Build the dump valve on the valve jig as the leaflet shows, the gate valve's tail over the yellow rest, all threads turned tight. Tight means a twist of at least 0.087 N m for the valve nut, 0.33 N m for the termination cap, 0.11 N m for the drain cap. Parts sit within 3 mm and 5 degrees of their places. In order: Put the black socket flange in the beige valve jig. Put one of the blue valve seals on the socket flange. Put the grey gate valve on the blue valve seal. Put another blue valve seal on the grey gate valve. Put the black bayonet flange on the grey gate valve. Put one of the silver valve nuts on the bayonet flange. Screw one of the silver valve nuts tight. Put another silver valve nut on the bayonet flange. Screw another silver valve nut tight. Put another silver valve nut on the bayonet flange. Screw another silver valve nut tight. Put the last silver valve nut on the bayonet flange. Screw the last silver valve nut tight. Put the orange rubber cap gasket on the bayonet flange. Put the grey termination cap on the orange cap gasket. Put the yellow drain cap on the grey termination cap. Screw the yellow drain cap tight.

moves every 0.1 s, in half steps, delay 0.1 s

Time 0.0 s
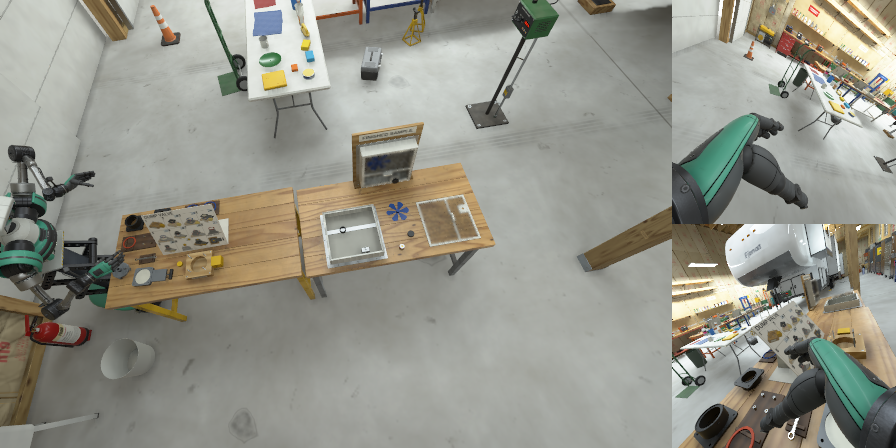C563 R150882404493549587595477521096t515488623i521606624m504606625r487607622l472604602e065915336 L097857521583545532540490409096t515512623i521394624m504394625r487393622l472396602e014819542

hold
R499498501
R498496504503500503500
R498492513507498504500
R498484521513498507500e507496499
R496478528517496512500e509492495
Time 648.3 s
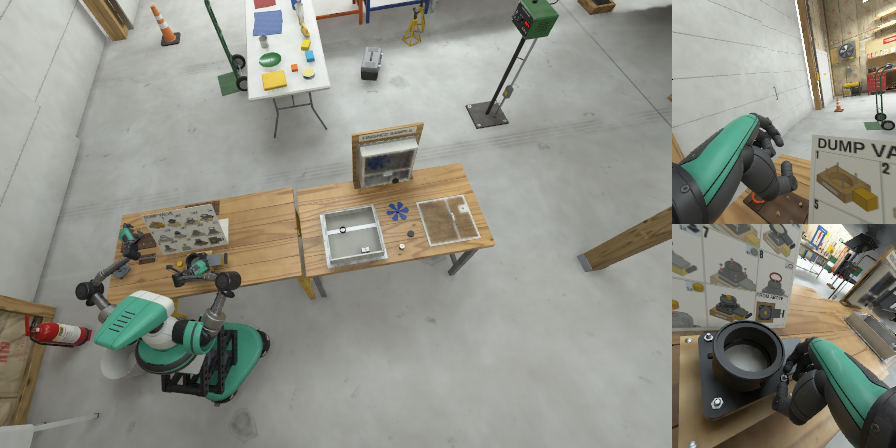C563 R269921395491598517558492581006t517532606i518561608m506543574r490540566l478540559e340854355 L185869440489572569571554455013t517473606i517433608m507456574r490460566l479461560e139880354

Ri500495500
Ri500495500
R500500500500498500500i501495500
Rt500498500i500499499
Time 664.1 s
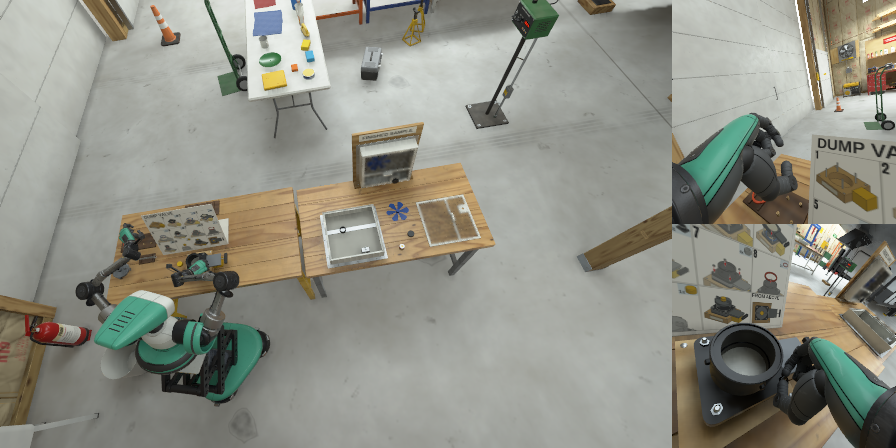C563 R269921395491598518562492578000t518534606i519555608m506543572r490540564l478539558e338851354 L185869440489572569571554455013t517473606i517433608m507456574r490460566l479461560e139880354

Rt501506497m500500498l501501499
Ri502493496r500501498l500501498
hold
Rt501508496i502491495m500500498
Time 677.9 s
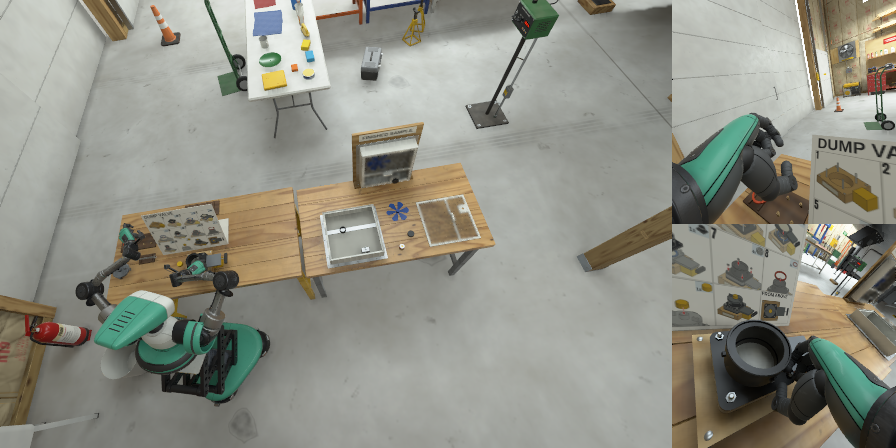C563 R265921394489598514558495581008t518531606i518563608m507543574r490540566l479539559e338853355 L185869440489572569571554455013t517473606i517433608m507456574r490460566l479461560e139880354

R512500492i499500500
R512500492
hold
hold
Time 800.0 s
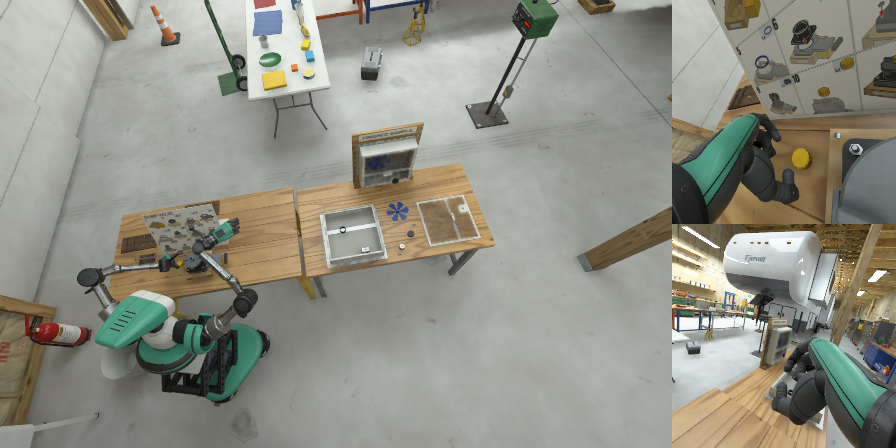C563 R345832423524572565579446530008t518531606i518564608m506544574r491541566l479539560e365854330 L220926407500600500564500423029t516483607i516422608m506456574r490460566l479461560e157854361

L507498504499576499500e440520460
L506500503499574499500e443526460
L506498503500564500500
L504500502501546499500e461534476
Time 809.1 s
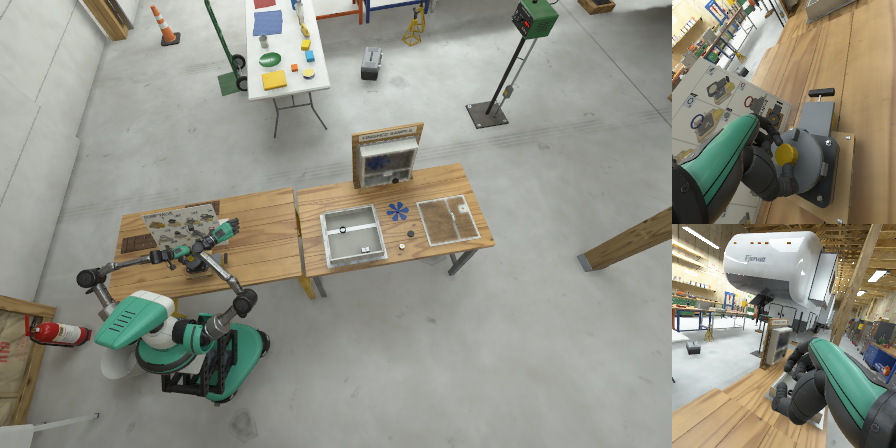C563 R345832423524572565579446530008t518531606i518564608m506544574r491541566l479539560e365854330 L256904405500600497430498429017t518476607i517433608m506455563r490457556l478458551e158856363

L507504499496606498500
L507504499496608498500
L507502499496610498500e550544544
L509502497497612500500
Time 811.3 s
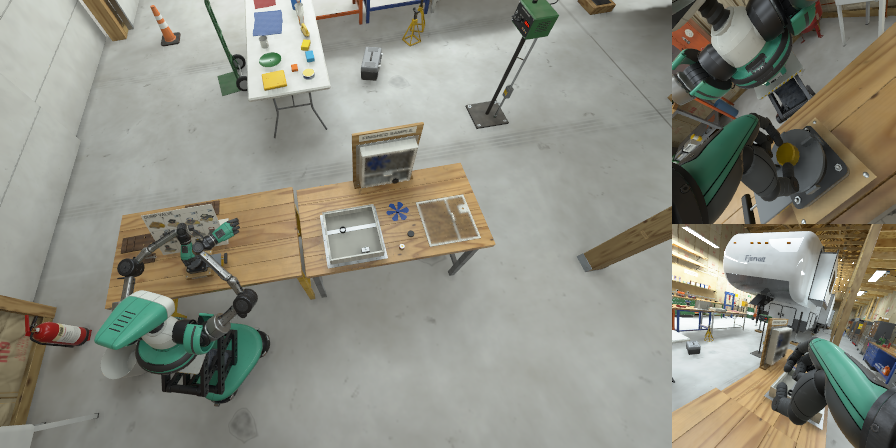C563 R345832423524572565579446530008t518531606i518564608m506544574r491541566l479539560e365854330 L257905405499600503500497600017t518476607i517433608m506455563r490457556l478458551e197868380

hold
Lt498495498i501507497
L501500499499500501500t499498499i500503499
L501500499498500504500t500501500i500499500
hold
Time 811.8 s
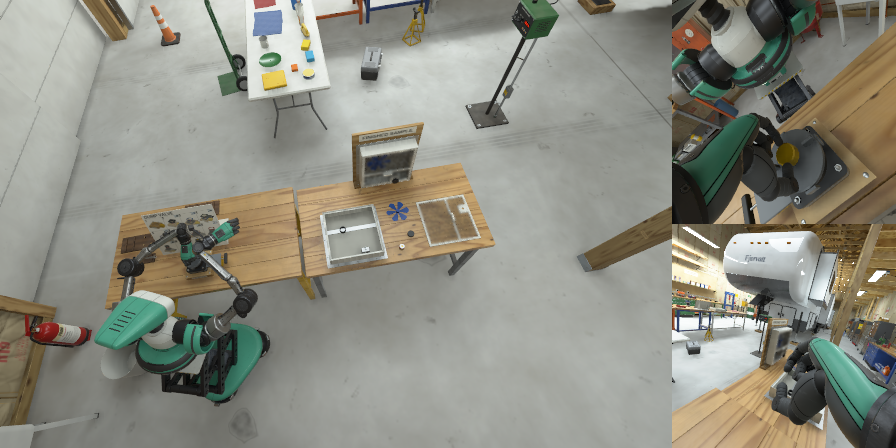C563 R345832423524572565579446530008t518531606i518564608m506544574r491541566l479539560e365854330 L257905405498600502500498600017t518476607i517432608m506455563r490457556l478458551e197868380

L503498497t500502500i500498500e503492497
L501498499t500503500i500498500
Lt499505500i499495500m500500501
Lt498505500i499494500m500501505r500502504l500501504
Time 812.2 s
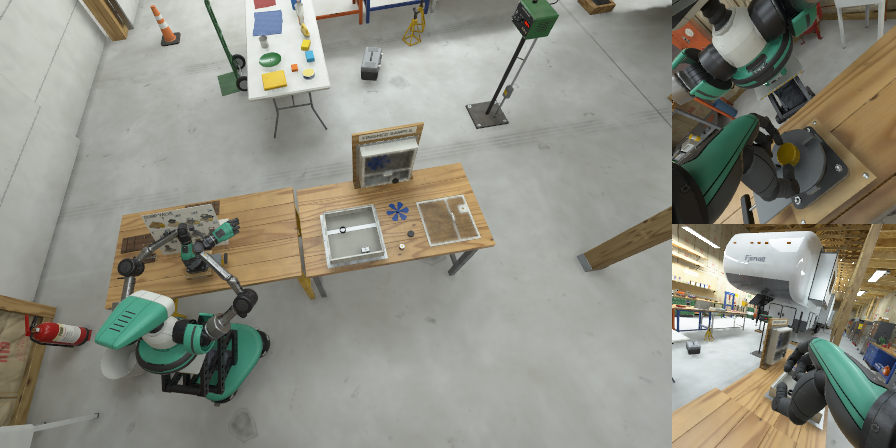C563 R345832423524572565579446530008t518531606i518564608m506544574r491541566l479539560e365854330 L257905404497600502500498600021t518479607i517430608m506455563r490457556l478458551e198867380

Lt498502499m500500506r500501504l500501503
Li500498499m500500506r500503504l501502506
Lm500500506r500501505
Lm500501505r500501505l501501504
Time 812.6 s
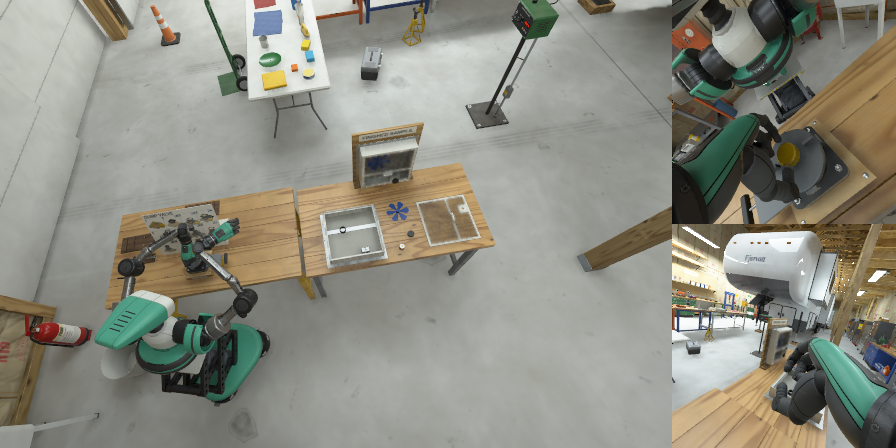C563 R345832423524572565579446530008t518531606i518564608m506544574r491541566l479539560e365854330 L257905404497600502500498600027t516482606i516425608m506456569r490460561l478460556e198867380

Lm500501504r500500504
hold
L500500500500496500500m500500501r500500501l500500501
L500500500500460500500
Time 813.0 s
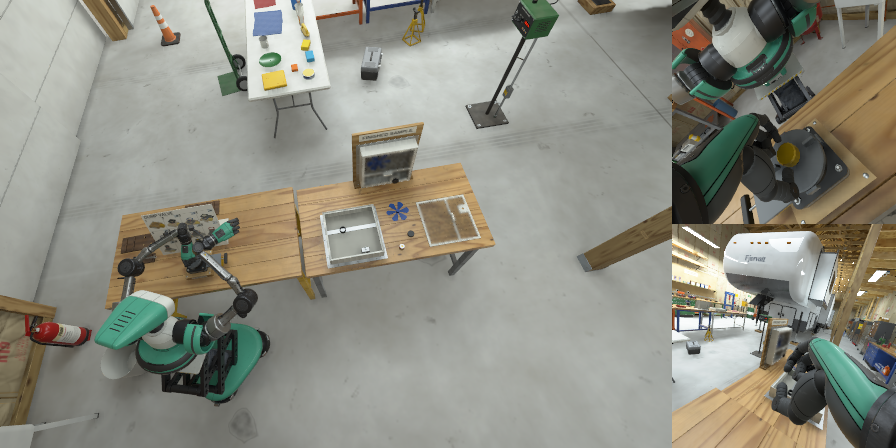C563 R345832423524572565579446530008t518531606i518564608m506544574r491541566l479539560e364854330 L257905405497600502499498600026t516482606i516425607m506457574r490460565l479461559e198867380

L500500500503416500500e431496497
L497500503503386500500
L497500503501378499500e390486477
L496500501501378499500
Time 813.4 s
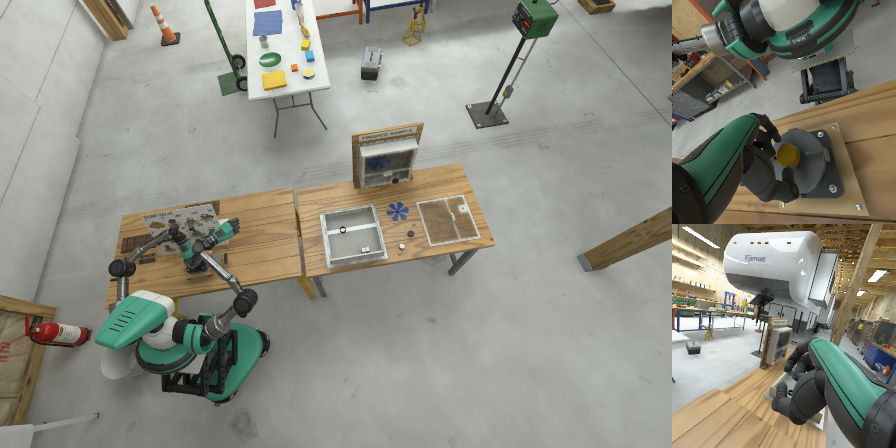C563 R345832423524572565579446530008t518531606i518564608m506544574r491541566l479539560e365854330 L257905405496600501443497582026t516482606i516425607m506457574r490460566l478461560e186867379

L497498500501378499500e395474456
L497500500501378499500
L497498500501378499500e426454443
L497500500501384499500
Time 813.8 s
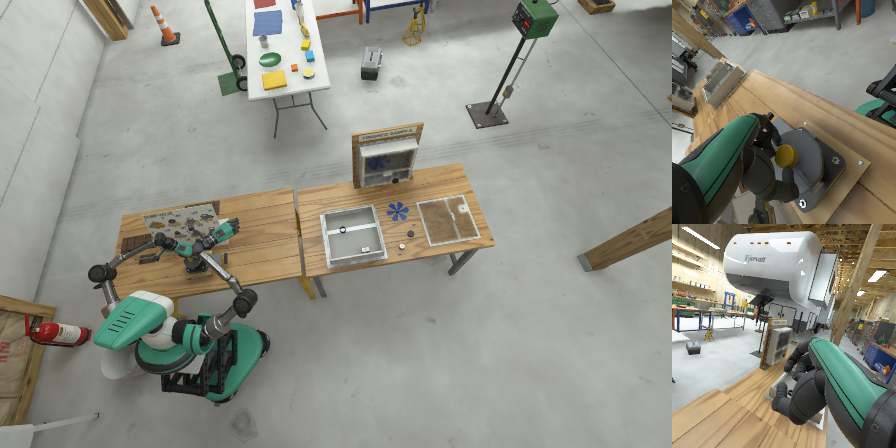C563 R345832423524572565579446530008t518531606i518564608m506544574r491541566l479539560e365853329 L257905405496600497401496510026t516482606i516425607m506457574r490460566l478461560e165862370

L496500501501392499500e475430444
L496498501503396500500
L496500498503398500500
L497498497503398500500
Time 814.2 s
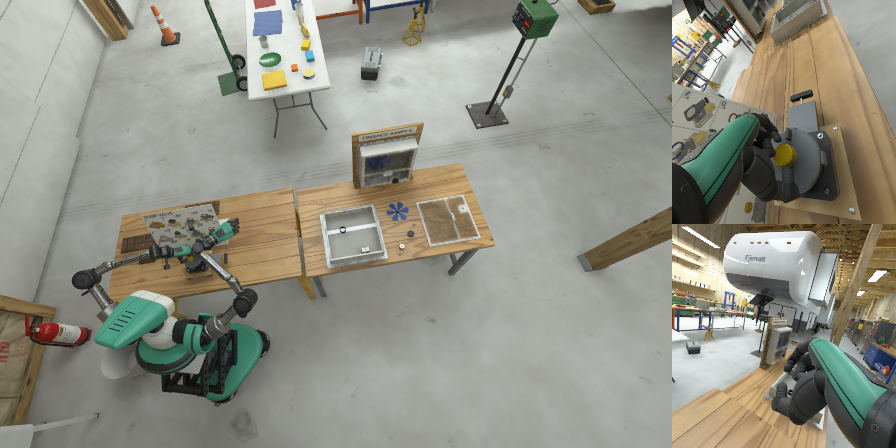C563 R345832423524572565579446530008t518531606i518564608m506544574r491541566l479539560e365854330 L256905405500600496422497437026t516482606i516425607m506457574r490460566l478461560e160848359

L497498497503396503500e548456493
L497498500503392503500e552492525
L499498501504386502500e565504540
L500496500503380503500e590492533
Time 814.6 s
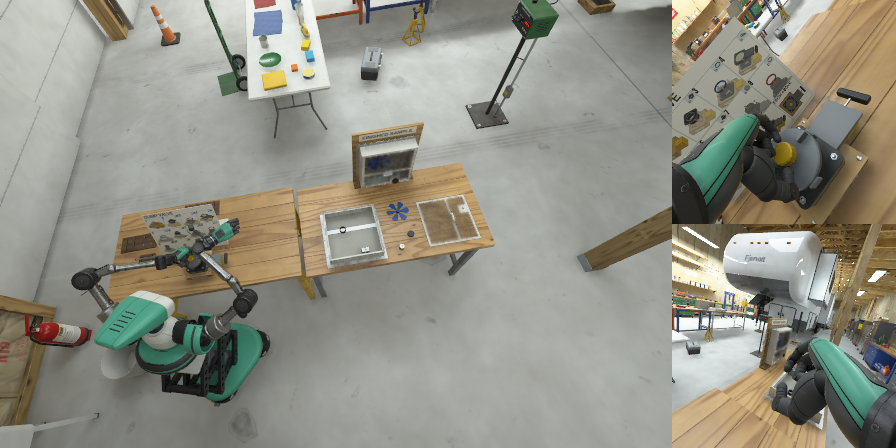C563 R345832423525572565579446530008t518531606i518564608m506544574r491541566l479539560e365854330 L256905405504600497496497400026t516482606i516425607m506457574r490460566l478461560e171839359

L502498496503378503500
L503498494501380504500
L502498493500380503500e610492511
L503498494500382503500
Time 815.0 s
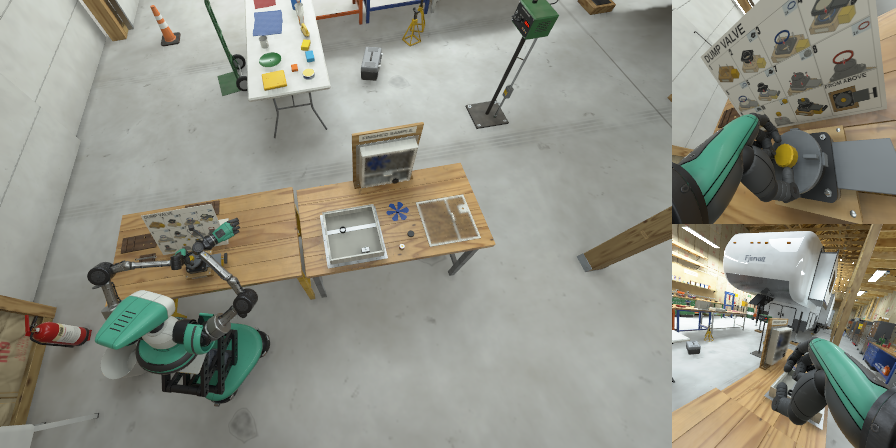C563 R345832423524572565579446530008t518531606i518564608m506544574r491541566l479539560e364854330 L256905404505600501574497432026t516482606i516425607m506457574r490460566l478461560e193836363

L502498496500418503500
L502500496499464501500
L500500497499492501500
hold
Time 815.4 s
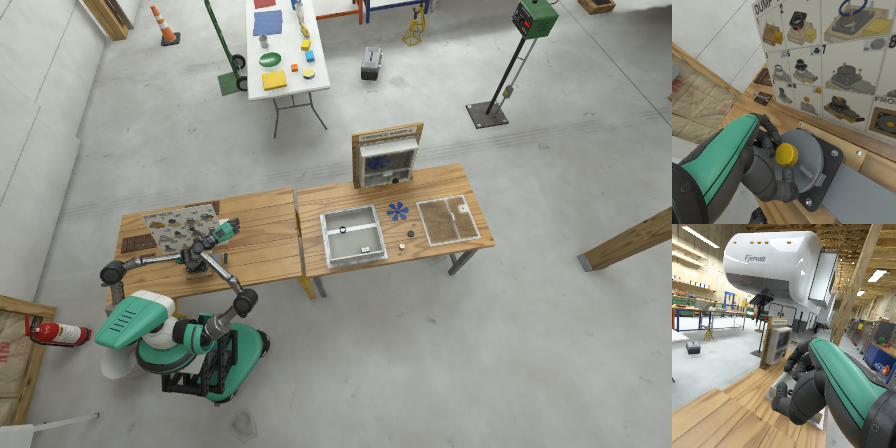C563 R345832423524572565579446530008t518531606i518564608m506544574r491541566l479539560e365854330 L256905404503600502593498464026t516482606i516425607m506457574r490460566l478461560e201838364

Lt500499500i500501500
L500500500t501493500i501507500
Lt501489500i501511500
Lt501490500i501511500
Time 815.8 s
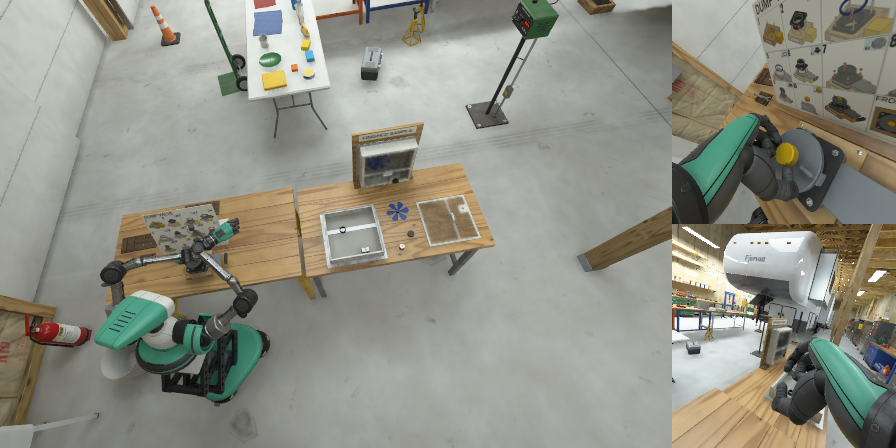C563 R345832423524572565579446530008t518531606i518564608m506544574r491541566l479539560e365854330 L256905404503600502593498464018t517477606i517430607m506457574r490460566l478461560e201838364

Lt501497500i500499500
Lt500503499i501501499m500500499l500500499
Lt500500498i501504497m500500497r500500497l501500497
Lt500497498i501507497
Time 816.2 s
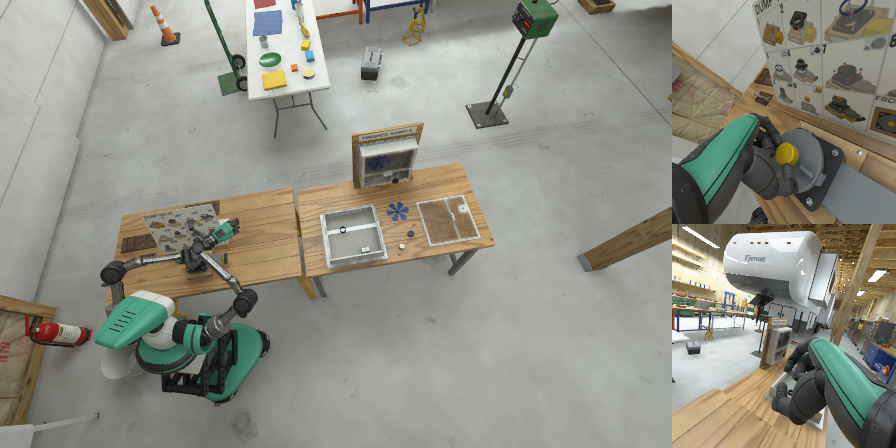C563 R345832423524572565579446530008t518531606i518564608m506544574r491541566l479539560e365854330 L256905404503600502593498464018t517477606i517431608m506457574r490460566l478461559e201838364

L500498500500504500500t500496499m500500497r500500497
L499498501500536500500t500494499i501507499m500500497r500500497l501499497
L497500503499578499500m500500497e442488489
L497500503499602499500t500494498i501508498m500500497r500500497
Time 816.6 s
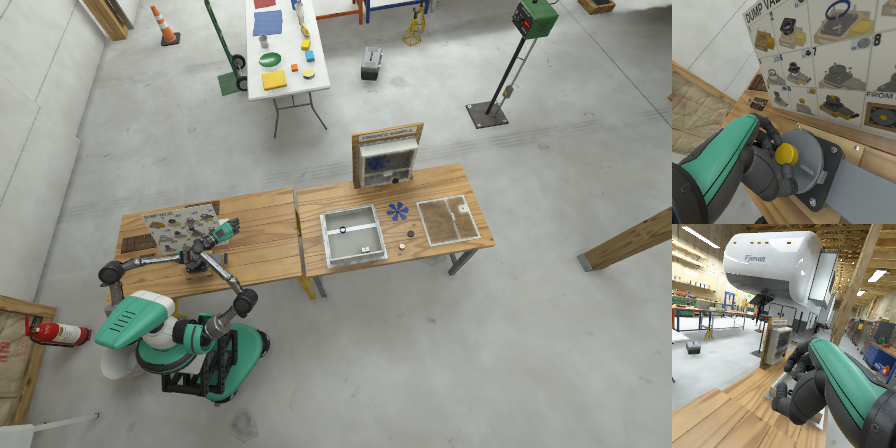C563 R345832423524572565579446530008t518531606i518564608m506544574r491541566l479539560e365854330 L256905404503600501586498448016t517476606i517432607m506456570r490460562l479460556e199838364

L497502503499608499500m500500497r500499497l500500498e408502491
L498502504499608499500m500500497l500500498
L501504504499610499500
L501504504499610499500m500500497r500499498l500499498e401544495
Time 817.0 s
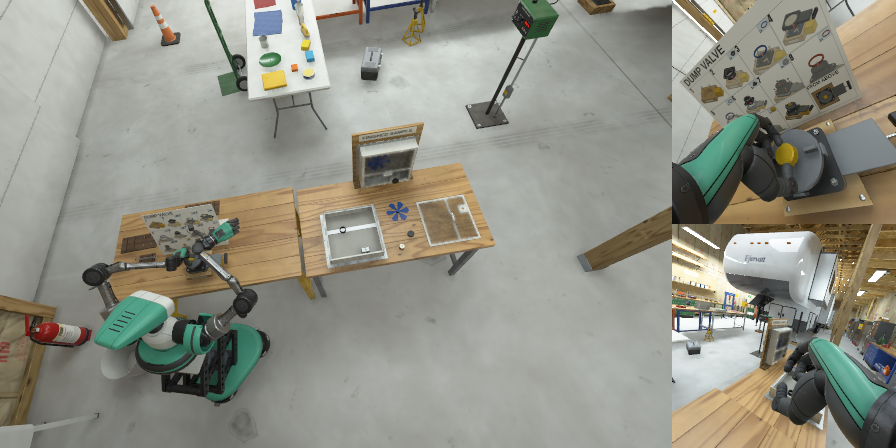C563 R345832423524572565579446530008t518531606i518564608m506544574r491541566l479539560e365853330 L256904405503600498525497403016t517476607i517433608m506456566r490459558l479460553e181838362

L503504503499610499500
L504504502499608499500
L506504503499608499500m500499499r500499499l500499499e440564504
L507504502497608500500
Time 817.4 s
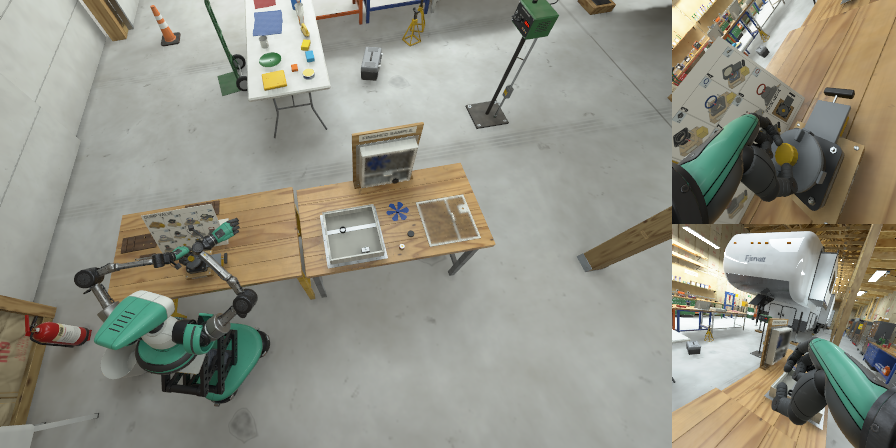C563 R345832423524572565579446530008t518531606i518564608m506544574r491541566l479539560e365854330 L256904405501600497449498414016t516476607i517432608m506456564r490459557l478459551e162848361

L508504500496606498500e481580529
L508504500496606498500
L507504499497608497500
L509504497497610497500
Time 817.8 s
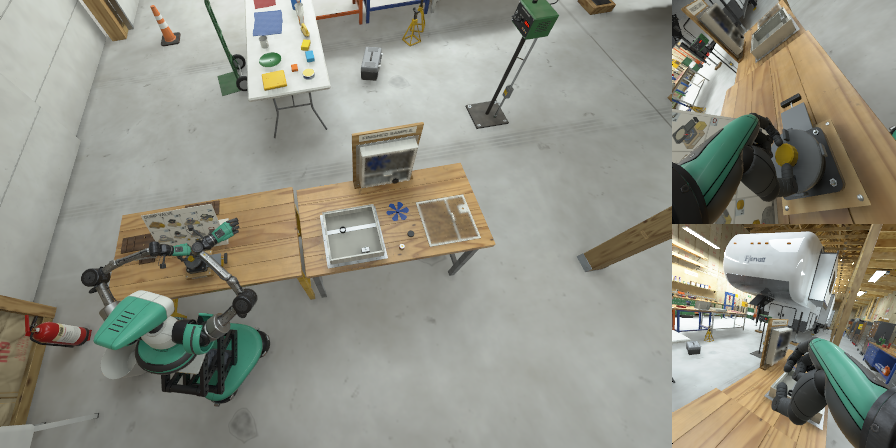C563 R345832423525572565579446530008t518531606i518564608m506544574r491541566l479539560e365853329 L256904406498600498404497473017t517476607i517433608m506455563r490458556l478458551e157863366

L509504497496612498500e563540545
L509502497496612498500e582524546
L509502495494612500500e595518542
L507502493496610501500e598514534
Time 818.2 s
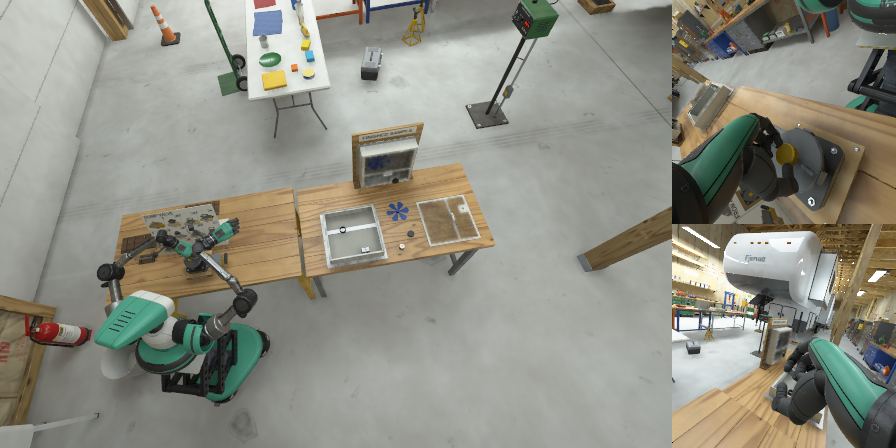C563 R345832423525572565579446530008t518531606i518564608m506544574r491541566l479539560e365854330 L257905406497600501418497558017t518476607i517433608m506455563r490458556l478458551e173872377

L506502494497610500500e605498527
L506500494496604501500e600492515
L504500493497594503500e589494509
L503500494497578503500e568480499
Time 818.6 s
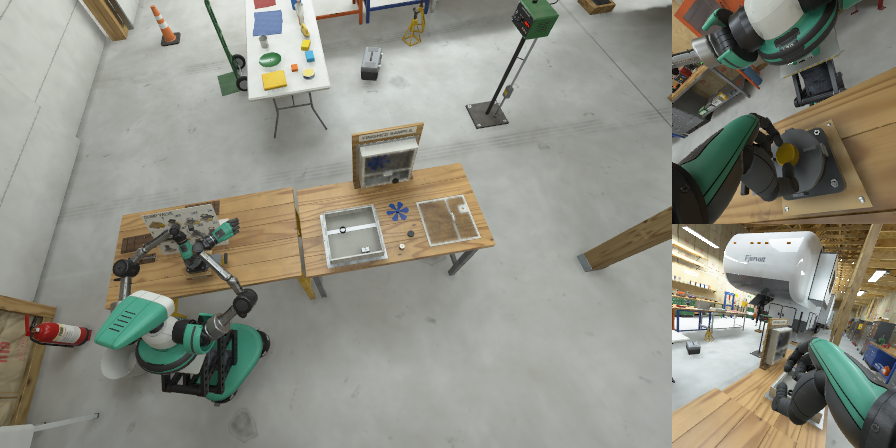C563 R345832423525572565579446530008t518531606i518564608m506544574r491541566l479539560e364854330 L257905405498600502471497596017t518476607i517433608m506455563r490458556l478458551e188871380

L503500494499548501500
L503500497499518501500
L503500497
Le503494497
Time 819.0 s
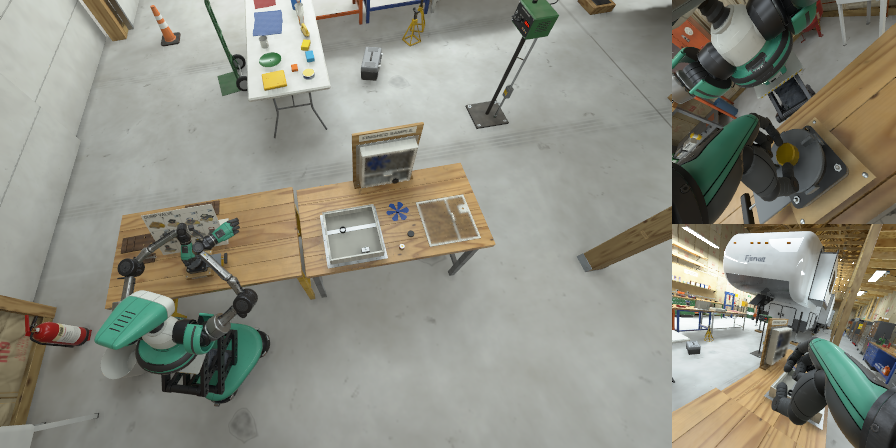C563 R345832423525572565579446530008t518531606i518564608m506544574r491541566l479539560e364854330 L257905405498600503499497600016t518476607i517433608m506455563r490458556l478458551e197869380

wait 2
Lt499496498i501506498r500499500
Lt499499500i500502500r500499500
Lt500501500i500499500r500501500
Lt500502500r500501500
Lt500503500i500498500
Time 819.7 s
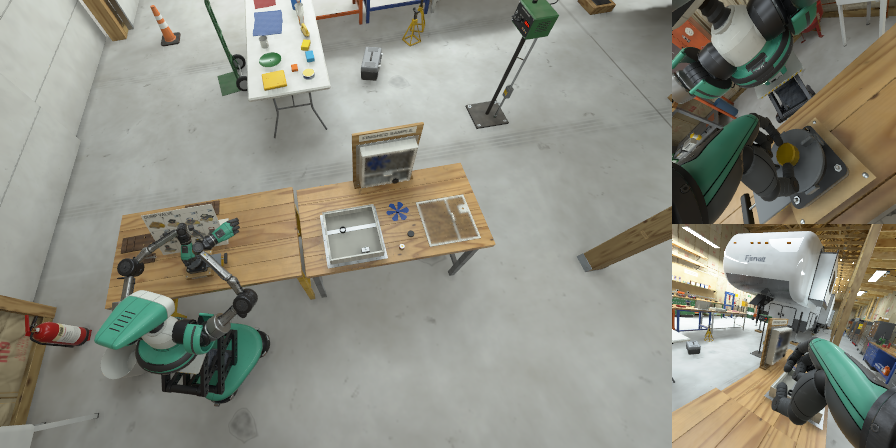C563 R345832423524572565579446530008t518531606i518564608m506544574r491541566l479539560e365854330 L257905405498600503499497600018t518477607i517432608m506455563r490458556l478458551e197868380

Lt499503500i499497500
Lt499506500i499493499m500501502r500500502l500501501
Lt498505500m500501506r500500504l500502504
Lt499502500i500496500r500501503l500501503
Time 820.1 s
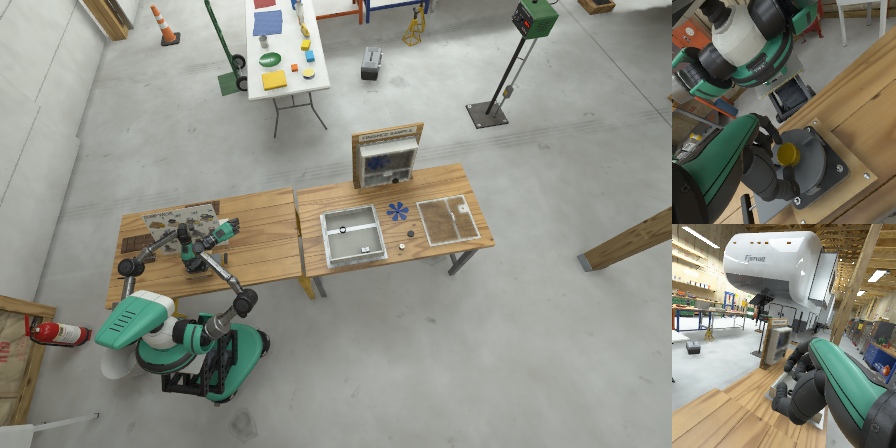C563 R345832423524572565579446530008t518531606i518564608m506544574r491541566l479539560e365854330 L258905404498600502499498600025t518482607i516427608m506456564r491458557l478459551e197868380

Li500499500m500500506r500501506l501501505
Lm500500506
Lr499501504l500500503
Lt500499499l500500502
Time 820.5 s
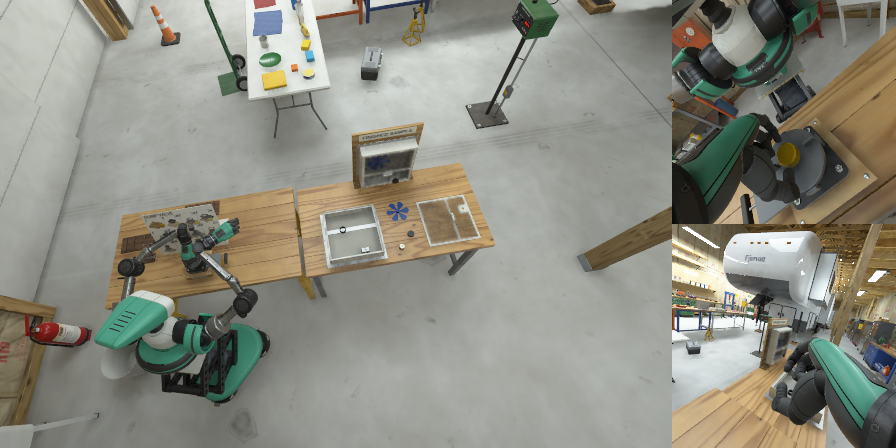C563 R345832423524572565579446530008t518531606i518564608m506544574r491541566l479539560e365854330 L258905404498600502499498600026t517482607i516425607m506457573r490460564l479460557e197868380

Lr500500502l500500502
L500500500500490500500m500500501r500500502
L500500500500448500500
L499500501501406501500l500501501e417496491
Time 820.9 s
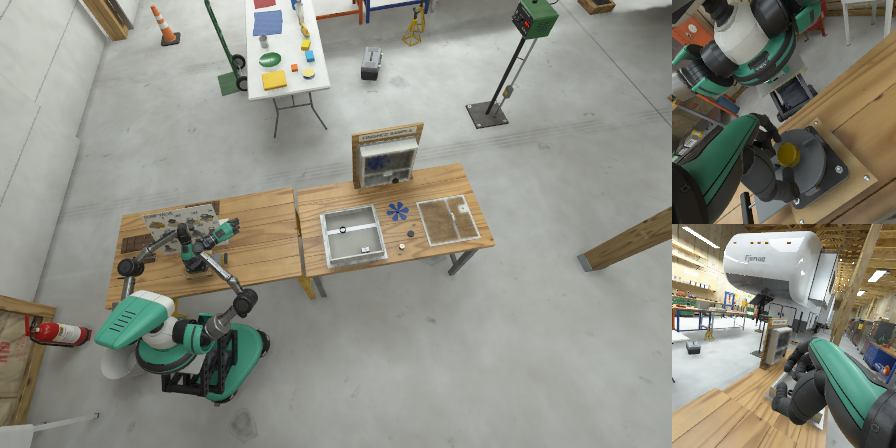C563 R345832423524572565579446530008t518531606i518564608m506544574r491541566l479539560e365854330 L258905404497600502493498600026t517482606i516425607m506457574r490460566l478460559e197868380

L496500501500384500500
L497500500501378499500e386488473
L497500500501378499500
L497498500501378499500e398472454
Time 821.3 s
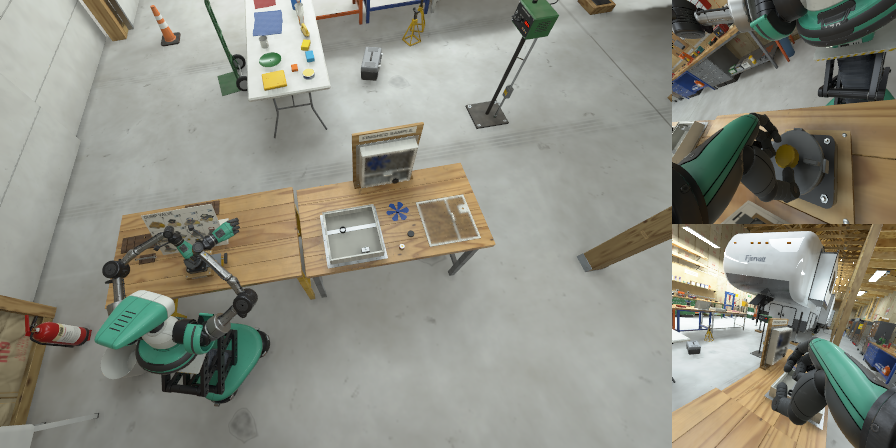C563 R345832423524572565579446530008t518531606i518564608m506544574r491541566l479539560e364854330 L257905405496600500416496554026t517482606i516425607m506457574r490460566l478461560e173866375

L499498499501378499500
L497498497501380499500e434446442
L497502497501386499500
L494500506503392500500
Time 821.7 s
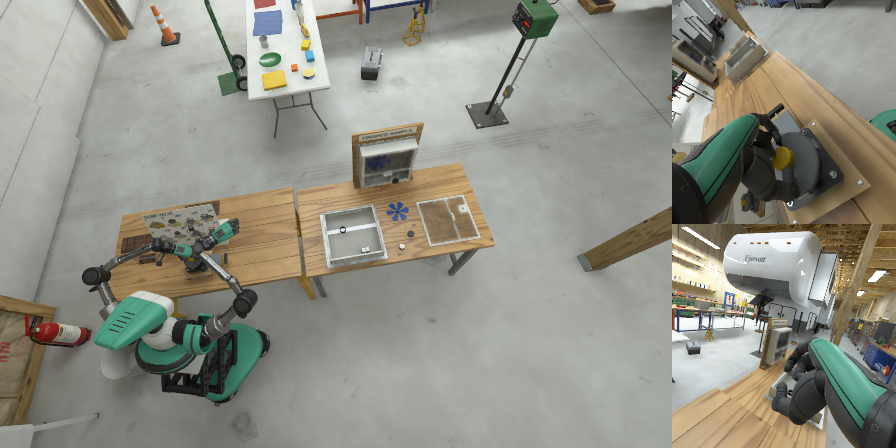C563 R345832422525572565579446530008t518531606i518564608m506544574r491541566l479539560e365853329 L257905404497600497402497483026t517482606i518424607m506457574r490460566l478461560e161859367

L494500511503396500500e507420452
L496502504503398500500i498500501e531414457
L496500498501398501500i499499501e542436477
L499496496503394503500e546472508
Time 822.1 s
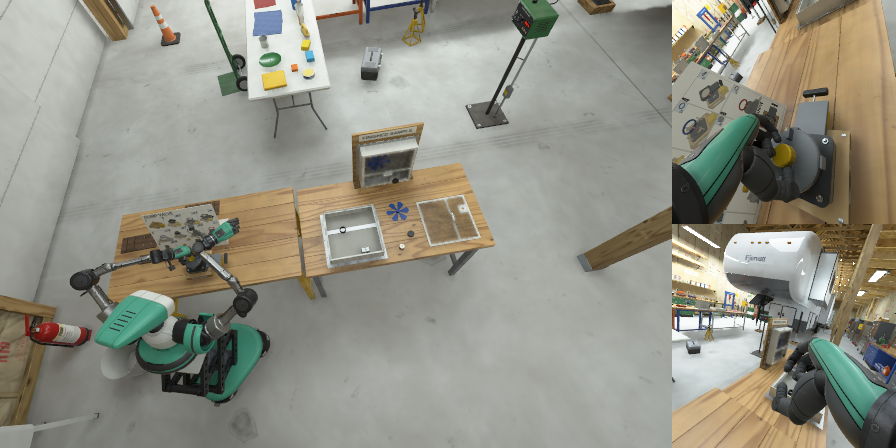C563 R345832423524572565579446530008t518531606i518564608m506544574r491541566l479539560e364854330 L256905405501600496439497421026t517482606i516425608m506457574r490460566l478461560e161844357

L499498496503390503500e563482523
L499498499504384502500e581484528
L500496500503380503500
L500498497503380503500
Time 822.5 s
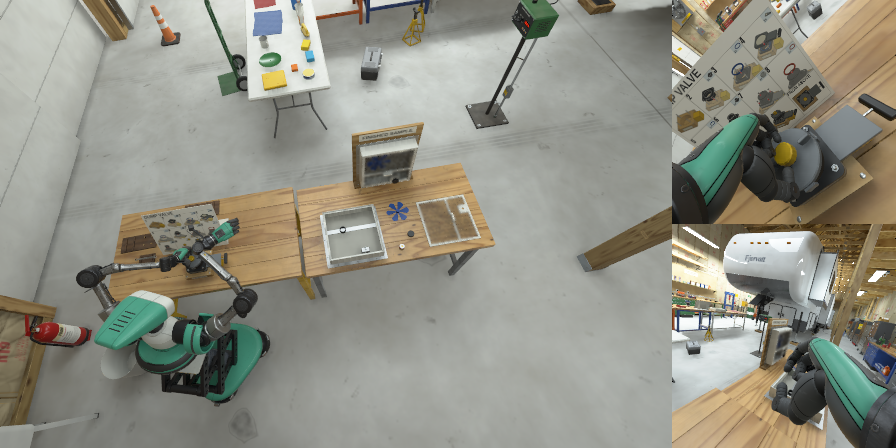C563 R345832423525572565579446530008t518531606i518564608m506544574r491541566l479539560e364854330 L256905404504600498514498401026t517482606i516424608m506457574r490460566l478461560e173839360

L502498496501380504500
L502498496500380503500e610498511
L503498494500390503500
L502498496500432503500
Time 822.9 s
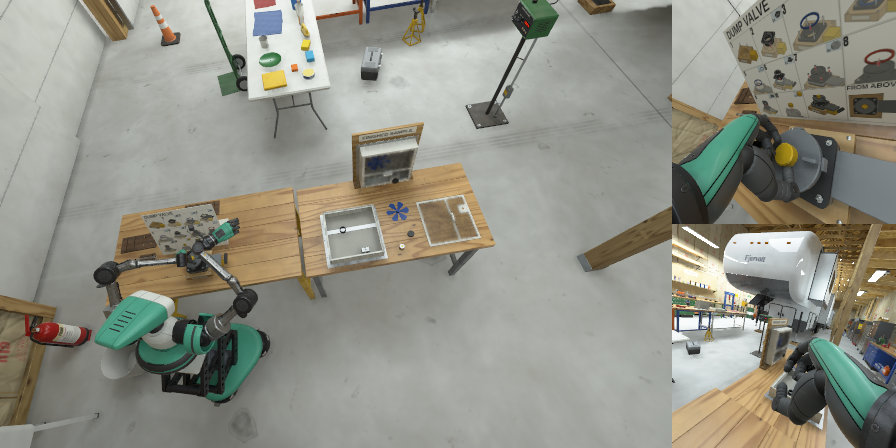C563 R345832423524572565579446530008t518531606i518564608m506544574r491541566l479539560e365854330 L256905404504600501584497446026t517482606i516424608m506457574r490460566l478461560e195836363

L502500496499474501500
hold
hold
hold
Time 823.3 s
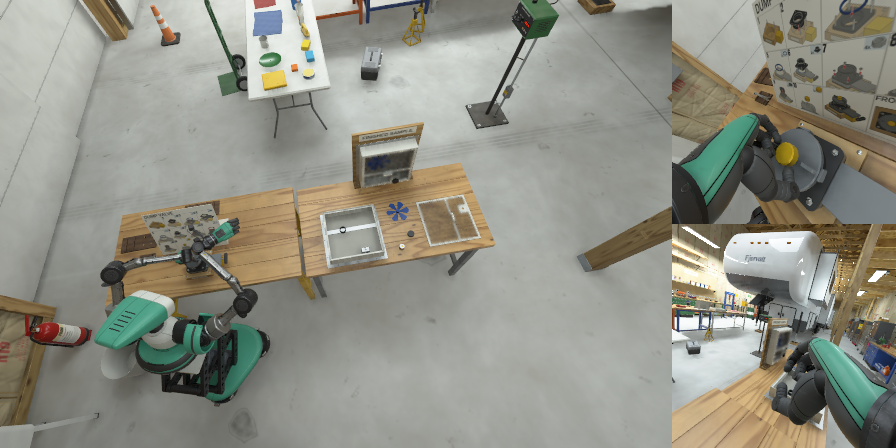C563 R345832423524572565579446530008t518531606i518564608m506544574r491541566l479539560e365854330 L256905404503600502593498464026t517482606i516424608m506457574r490460566l478461560e202838364

hold
hold
L501500499
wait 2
Li500501500
L497498503t500495500i501506500
L494498503t501489500i502512500
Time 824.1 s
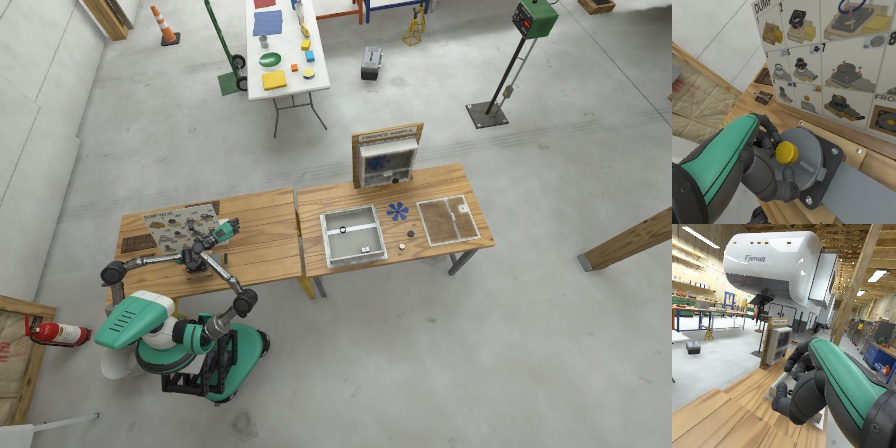C563 R345832423524572565579446530008t518531606i518564608m506544574r491541566l479539560e365854330 L257905403503600501593498464026t517482606i516424608m506457574r490460566l478461560e202838364

hold
Lt501492500i501505500
Lt499503499i500501498m500500499
Lt499500498i500504497m500500497r500500498l501499498
